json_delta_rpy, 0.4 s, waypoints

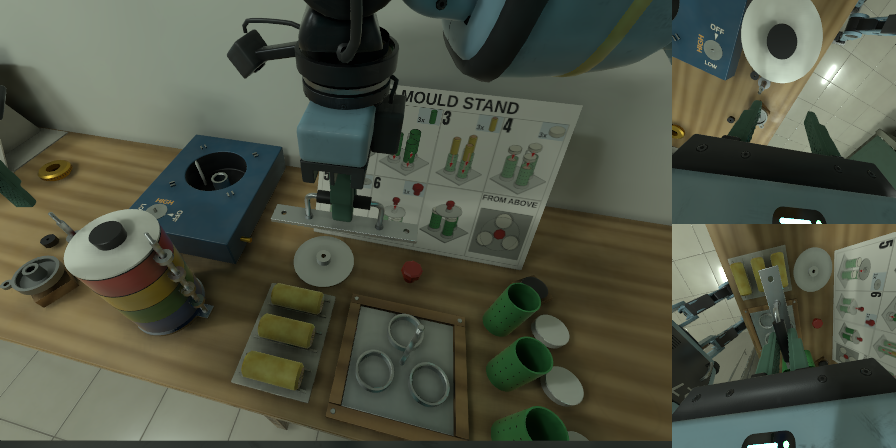R 408 -9 1089, 0 -1 -100, 98 -20 0, 13. L 409 378 1058, -1 1 -100, -100 -3 1, 60. Base. Head 0 50. Camera 185 0 1320, 64 0 -77, 0 -100 0

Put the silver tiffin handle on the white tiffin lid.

{"right": {"position": {"x": -10.5, "y": 81.5, "z": -5.3}, "rotation": {"roll": 0.2, "pitch": 0.0, "yaw": 11.0}, "grip": 0.00}, "left": {"position": {"x": -0.1, "y": 0.1, "z": 0.9}, "rotation": {"roll": -0.1, "pitch": -0.1, "yaw": 0.0}}, "base": {"forward": 0.1, "left": 0.1, "turn_left": 0.0}, "head": {"pan": 0.1, "tilt": 0.0}}
